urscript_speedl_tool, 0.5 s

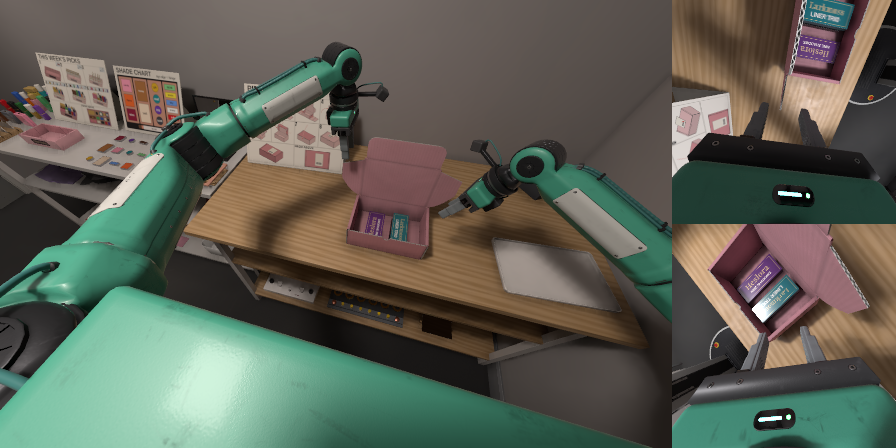R 301 460 413, -38 89 23, 71 13 69, 47. L 34 389 578, 11 99 -3, -27 0 -96, 45. Base. Camera 638, 0 79 62, 100 0 0

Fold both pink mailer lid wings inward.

speedl(in_tool([-0.019, 0.092, -0.083, 0.31, 0.31, -0.90]), a=5) # right
rq_move(145) # right
speedl(in_tool([0.002, 0.000, 0.000, 0.00, 0.00, 0.00]), a=5) # left
rq_move(150) # left
set_base([0.000, 0.000, 0.000])
